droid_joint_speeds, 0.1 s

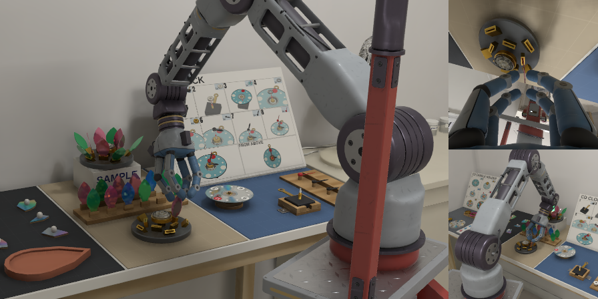R joints 12 51 89 12 71 79, 757 -52 902, -45 30 -84, -20 -95 -24, 10, tips 18 -13 146, 18 13 146, -18 12 146, -18 -12 146. Torso joints 459. Base. Camera -247 1167 1516, 56 -77 -30, -80 -60 4

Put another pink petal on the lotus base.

[0.07, -0.08, -0.15, 0.05, 0.15, 0.16, 0.90, 0.000, 0.000, 0.000, 0.000, 0.000, 0.000, 0.000, 0.000, 0.000, 0.000, 0.000, 0.000, 0.000, 0.000, 0.000, 0.00]
